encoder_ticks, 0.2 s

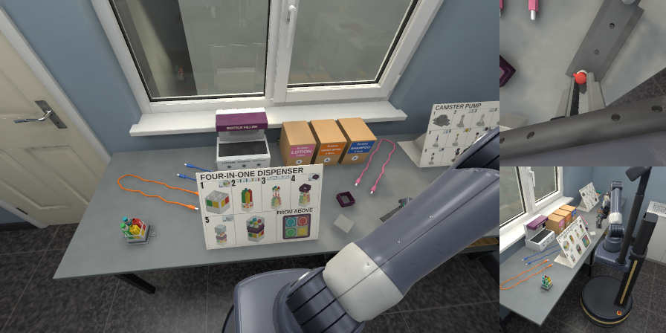R joints 65 50 86 24 32 -62, 325 -457 88, 30 -12 -95, -38 -93 0, 14. Torso joints 531. Base. Head -6 49. Camera 18 144 774, 66 -7 -75, -10 -99 0
2790,2620,3024,2326,2415,1337,14,531,0,0,2048,1982,2602

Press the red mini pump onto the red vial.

2790,2620,3024,2326,2415,1337,0,531,0,0,2048,1982,2602
